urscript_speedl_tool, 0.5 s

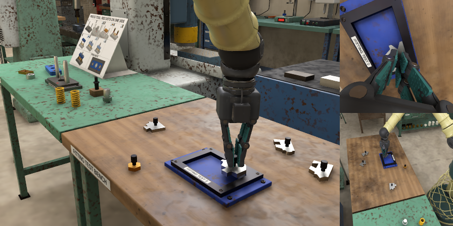R 138 344 668, 0 100 0, 100 0 0, 8. Camera 406, 0 35 94, 100 1 0

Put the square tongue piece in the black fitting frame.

speedl(in_tool([0.001, -0.001, 0.017, 0.00, 0.00, 0.00]), a=5)
rq_move(254)
